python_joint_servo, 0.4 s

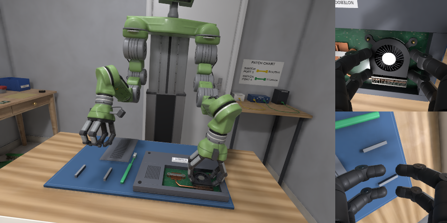R joints 8 -22 73 68 38 -115 54, 562 -261 111, 43 -5 -90, 83 -38 41, 12, tips 19 -14 130, 18 14 130, -18 14 130, -18 -14 130. L joints -6 22 41 40 54 -130 -42, 610 110 37, -2 -12 -99, 12 99 -12, 56, tips 19 35 146, 18 -37 146, -18 -38 146, -18 35 146. Torso joints 686. Base. Camera 1090 -68 426, -95 7 -31, 5 100 7
right.servo_j([0.132, -0.376, 1.278, 1.186, 0.672, -2.014, 0.940])
right.gripper.move(0.012)
right.move_thumb(0.019, -0.014, 0.130)
right.move_index(0.018, 0.014, 0.130)
right.move_middle(-0.018, 0.014, 0.130)
right.move_ring(-0.018, -0.014, 0.130)
left.servo_j([-0.109, 0.386, 0.716, 0.702, 0.942, -2.269, -0.731])
left.gripper.move(0.056)
left.move_thumb(0.019, 0.035, 0.146)
left.move_index(0.018, -0.037, 0.146)
left.move_middle(-0.018, -0.038, 0.146)
left.move_ring(-0.018, 0.035, 0.146)
torso.move(0.686)
base.move(0.000, 0.000, 0.000)

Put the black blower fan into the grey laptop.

right.servo_j([0.132, -0.377, 1.279, 1.187, 0.672, -2.014, 0.940])
right.gripper.move(0.013)
left.servo_j([-0.109, 0.381, 0.795, 0.675, 0.998, -2.350, -0.670])
left.gripper.move(0.057)
left.move_thumb(0.019, 0.036, 0.146)
left.move_middle(-0.018, -0.037, 0.146)
left.move_ring(-0.018, 0.038, 0.146)
